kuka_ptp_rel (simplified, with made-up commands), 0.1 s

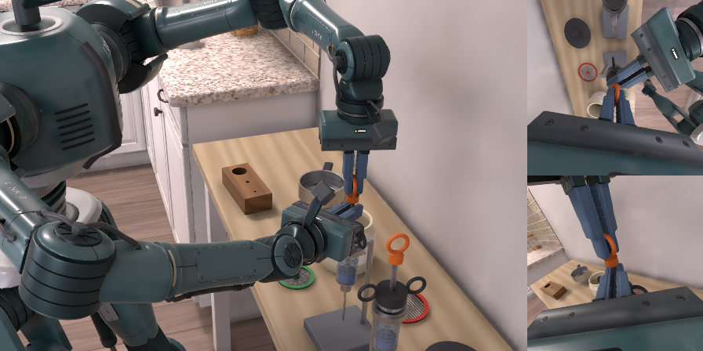R joints 86 31 -111 91 -128 -18 -148, 543 53 279, 32 94 -14, 94 -33 0, 7. L joints 108 13 -104 68 -70 87 162, 542 56 325, 1 0 -100, -94 -34 -1, 6. Torso joints 455. Base. Camera 687 -806 847, -28 82 -51, 95 32 0

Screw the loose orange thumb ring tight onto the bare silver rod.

R: GRIP(0.0)
L: PTP_REL {A1 -0.60, A2 0.11, A3 1.15, A4 -0.29, A5 -0.58, A6 0.87, A7 -11.38}
L: GRIP(0.3)
